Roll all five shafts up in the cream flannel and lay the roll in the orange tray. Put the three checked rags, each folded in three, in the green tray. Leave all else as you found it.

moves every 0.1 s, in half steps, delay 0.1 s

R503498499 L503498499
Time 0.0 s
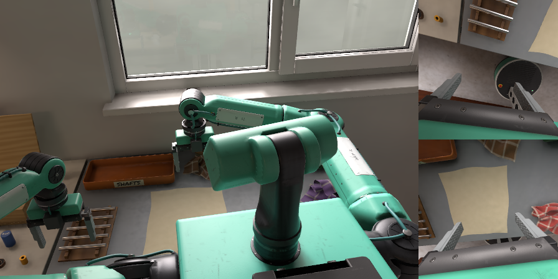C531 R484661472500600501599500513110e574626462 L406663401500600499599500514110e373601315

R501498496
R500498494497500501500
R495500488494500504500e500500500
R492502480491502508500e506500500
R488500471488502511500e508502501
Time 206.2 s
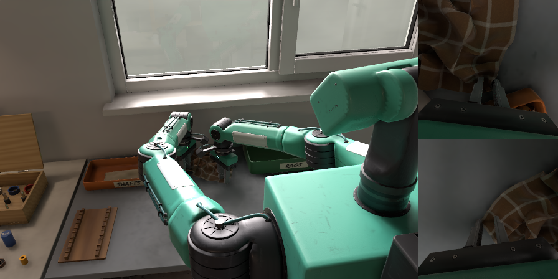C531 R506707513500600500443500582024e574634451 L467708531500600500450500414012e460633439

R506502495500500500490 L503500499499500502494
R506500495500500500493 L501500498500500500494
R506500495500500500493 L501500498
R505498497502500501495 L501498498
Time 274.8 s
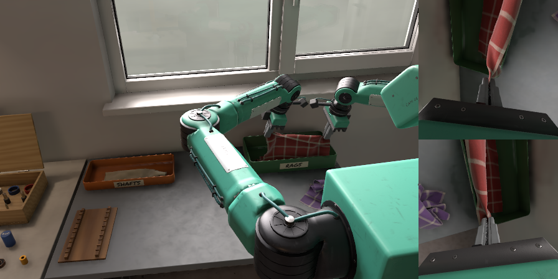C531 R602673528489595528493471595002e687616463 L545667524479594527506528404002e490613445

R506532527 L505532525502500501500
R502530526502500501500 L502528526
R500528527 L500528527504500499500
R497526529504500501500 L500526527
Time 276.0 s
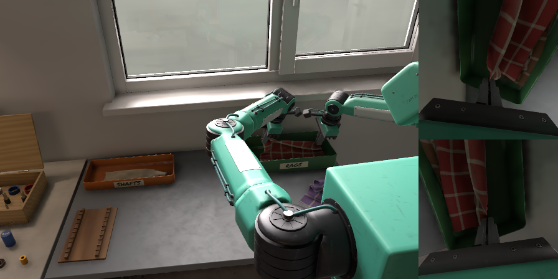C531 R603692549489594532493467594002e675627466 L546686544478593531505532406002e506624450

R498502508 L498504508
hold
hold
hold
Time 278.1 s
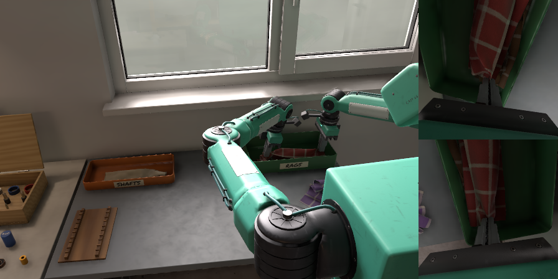C531 R603694539494600507491493599002e670628467 L547695532484598513508514401002e502629449

hold
L499498497
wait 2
R499500502 L498498499
R498502506499500497500 L499498502
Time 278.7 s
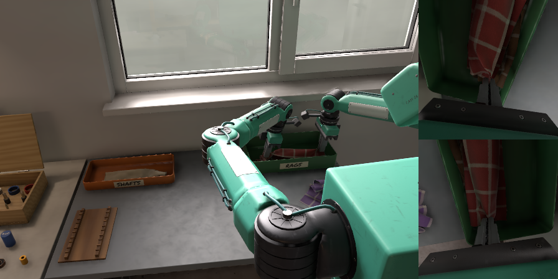C531 R603694539494600506491493599002e670627467 L547695531484598512508514401002e502629449

R498506512 L499500502
R498508514499500497500 L499502504
R497508516 L499502504
R497508516 L501500504
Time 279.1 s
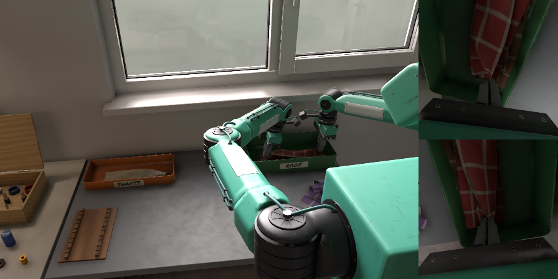C531 R603696542495600505491495599002e666628468 L547695533484598512508514401002e503629449

R498508518 L499502504
R498508518 L499504502
R498510512 L498506499
R499514504498500499500 L498506499
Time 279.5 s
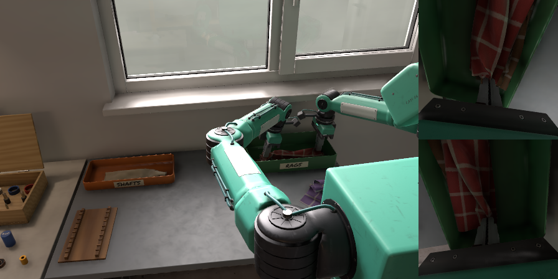C531 R603698546496600505491495599002e660630469 L547696534484598512508514401002e505629449

R500514494e481508500 L499506496
R500512485496500499500e487504500 L501506492
R502508482494500498500 L501504490
R503504484494500498500 L501502490
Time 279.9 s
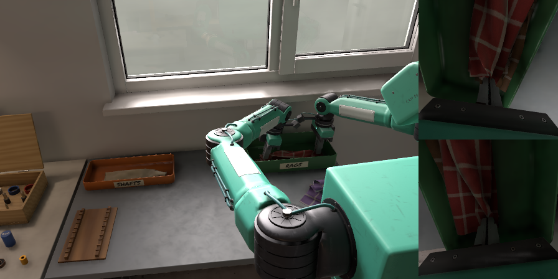C531 R603702545496600502491498600002e658631469 L547698533484598512508514401002e505630449

R501500490
L499498496
hold
hold
R500492500502500501500 L499496497
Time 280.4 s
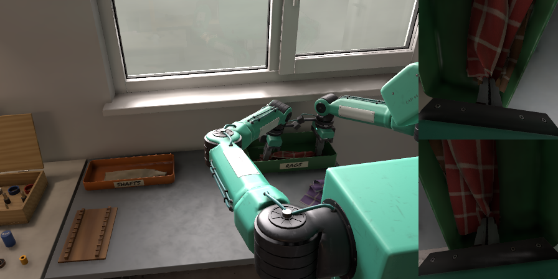C531 R603702544497600500491500600002e658631468 L547698532484598512508514401002e504631449

R499488504506500502500 L500494500
R499482510510500501500 L499490504
R500478515512500502500 L500486506
R498478518514500502500 L498486506
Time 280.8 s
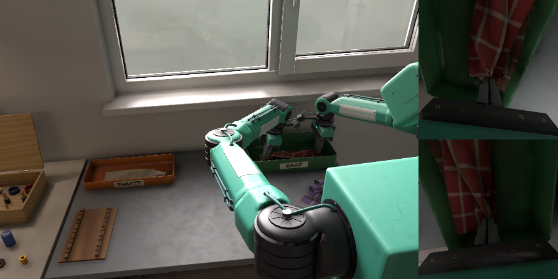C531 R603700546496600505491494599002e660630469 L547697533484598512508514401002e504630449

R496482518514500502500 L499486508
R498484520514500502500 L498484514e525486506
R499486523514500502500 L497482516502500501500e522488503
R500496515 L498484512
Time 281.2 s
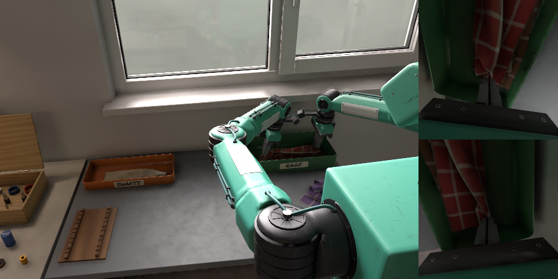C531 R602696551494599516491484598002e662629469 L546694536484598512508514401002e507628450

R499506502 L499496504502500501500
R498516493498500499500 L500502500
R500520487494500500500 L499506496500500500500
R500518479488500498500 L500510487498500499500
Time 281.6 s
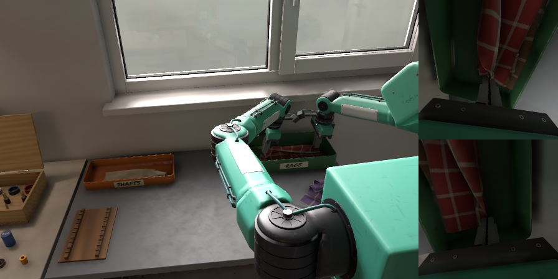C531 R602699551494598516491483598002e661629468 L546694538484598514508515401002e508628450

R502514473484500497500 L502512480496500499500
R503506471484500497500 L501512477
R503502471484500497500 L500512479
R502500473488500498500 L502510482
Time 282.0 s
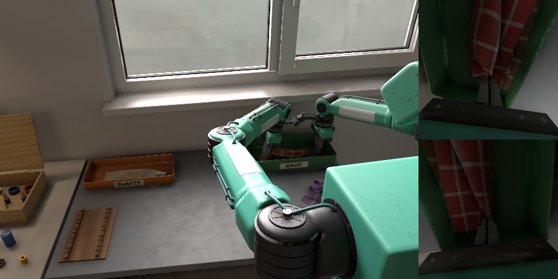C531 R603702547496600505491494599002e659632468 L546697534484598512508513401002e506629450

R502500480492500499500 L500506485
R504498489
R500498494498500499500
hold
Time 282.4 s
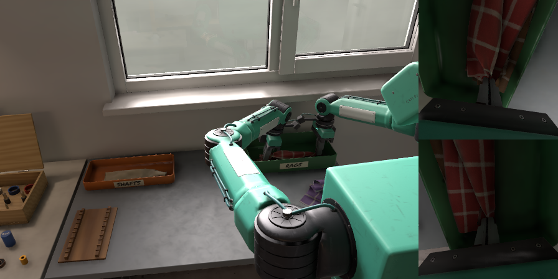C531 R603702543496600500491500600002e659632468 L547698532484598512508513401002e504630449

hold
hold
R499488497508500501500 L497486501502500501500
R496478499514500502500e523482499 L494474505504500501500
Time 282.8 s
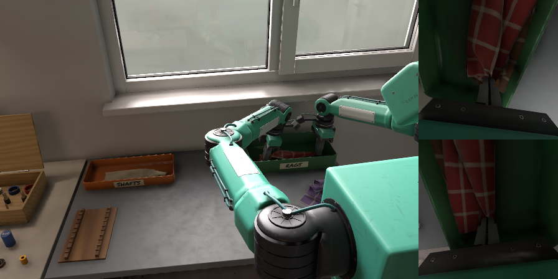C531 R603702543496600500491499600002e659632468 L547698533484598512508513401002e504630449

R495464496519500506500e535476501 L492458506506500500500
R492454493521500507500 L490448505506500500500
R490448491517500505500 L491440503506500502500
R491448489513500504500 L492440499507500504500e494470500
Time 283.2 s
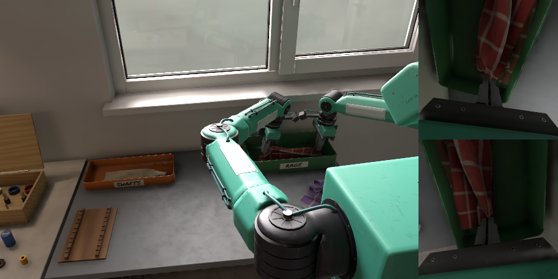C531 R601694543493599515491485598002e668627468 L545689534484597516508517402002e501626449

R495448490510500503500 L492442499507500504500e494468500
R495444490510500503500 L492442499507500504500e496466501
R495446490508500502500 L494442498505500504500
R496442492508500502500 L496438501505500504500
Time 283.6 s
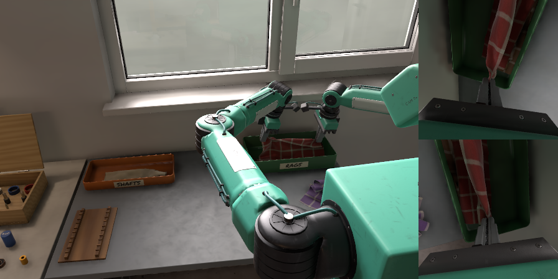C531 R600683541490597523492477597002e674622467 L543677535481596521507523403002e498619448

R498446493508500502500 L496442501508500502500
R499444497508500502500 L497440503510500503500
R499444502508500501500e500474500 L498442506508502502500
R498442506510500501500e497472501 L499442510508502501500
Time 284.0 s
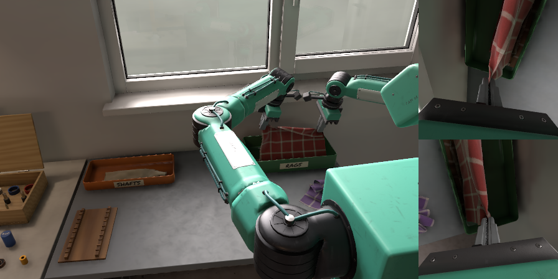C531 R599671541489595528493471595002e677617466 L543664536479594527506528404002e497612448

R499440510510500501500e496474501 L498442512510500501500
R498444512508500501500e494476498 L497442516510500501500
R498444514506500502500 L498446518508502501500
R497446516506500502500 L498446520506502502500
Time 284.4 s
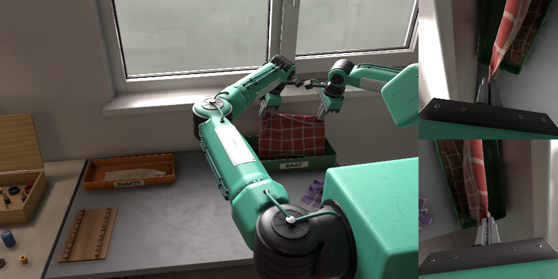C531 R599659543488593534493465593002e678610466 L542652540479592533505535406002e497607447

R498450518506500500500 L497448524506500502500
R498454520 L496452526
R496462520502500501500 L497462524504500501500
R496476513502500501500 L496476518
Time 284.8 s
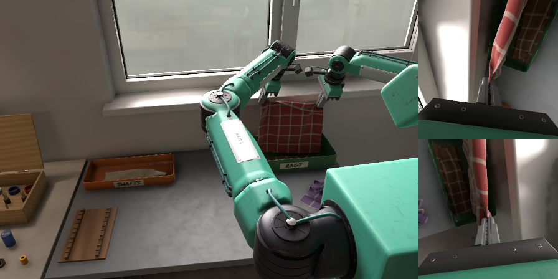C531 R599648548488592537493462592002e675606466 L542641545478591535505537407002e502602448

R500486506 L499486510
hold
R499496497
hold
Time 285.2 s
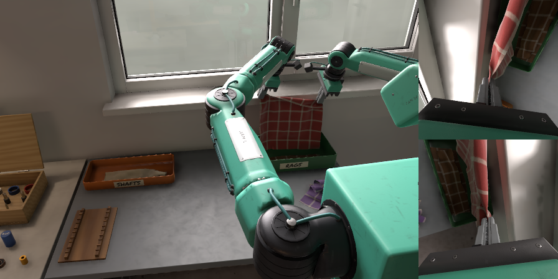C531 R599646550488592538493461592002e674605466 L542639548478590536504538408002e506601449

hold
hold
hold
hold
